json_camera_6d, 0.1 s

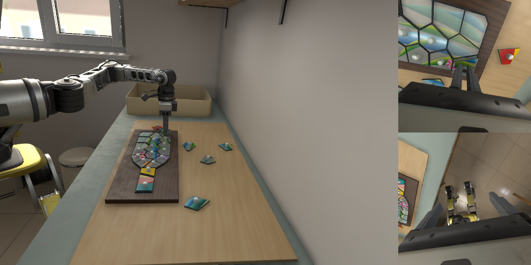R -464 -55 303, -7 92 39, -71 24 -67, 110. L -140 -21 971, -7 92 40, -9 -40 91, 11. Base. Camera 431, 7 -92 -39
{"right": {"position": [-0.464, -0.055, 0.303], "rotation": [0.705, 0.323, -0.631, -0.706, 0.236, -0.668], "gripper": 0.110}, "left": {"position": [-0.140, -0.021, 0.971], "rotation": [-0.994, -0.026, -0.108, -0.088, -0.402, 0.911], "gripper": 0.011}, "base": [0.000, 0.000, 0.000]}

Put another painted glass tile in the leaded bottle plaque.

{"right": {"position": [-0.464, -0.055, 0.303], "rotation": [0.705, 0.323, -0.631, -0.706, 0.236, -0.668], "gripper": 0.110}, "left": {"position": [-0.142, -0.010, 0.975], "rotation": [-0.994, -0.025, -0.108, -0.089, -0.402, 0.911], "gripper": 0.000}, "base": [0.000, 0.000, 0.000]}
